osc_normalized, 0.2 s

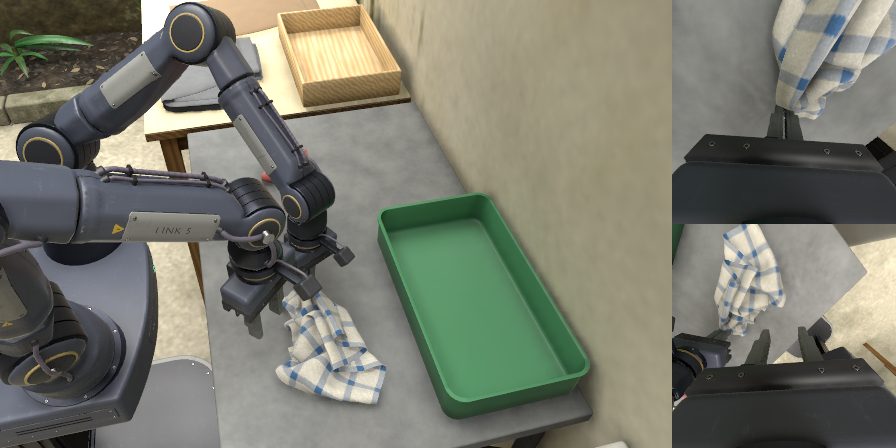R 370 -207 993, 0 0 -100, -70 -71 0, 40. L 455 -42 836, -7 -4 -100, -86 -51 8, 3. Base. Camera 356 -705 1714, 16 67 -73, 97 -23 0

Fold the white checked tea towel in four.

[0.000, 0.000, 0.000, 0.000, 0.000, 0.000, 0.28, -0.003, 0.007, 0.161, 0.003, -0.033, 0.122, 0.89, 0.000, 0.000, 0.000]
